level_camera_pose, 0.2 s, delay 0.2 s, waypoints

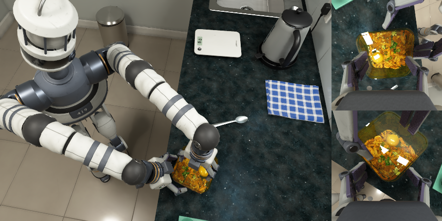R 44 831 241, 55 81 21, 35 0 -94, 100. L 104 794 258, 0 100 0, -87 0 50, 95. Camera 1766, 0 86 51, 100 0 0
R511708310555581521535500406100 L526698315500600500413500550095

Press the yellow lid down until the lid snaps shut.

L526699314500600500413500549094
